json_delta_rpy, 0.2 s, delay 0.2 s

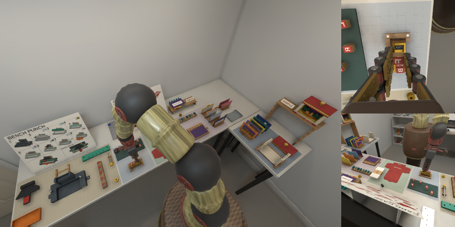R 490 157 95, -6 0 -100, -100 2 6, 19. Camera 43 154 1007, 55 -34 -76, -52 -86 0

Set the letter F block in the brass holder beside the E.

{"arm": {"position": {"x": 0.0, "y": 0.0, "z": -2.3}, "grip": 0.11}}
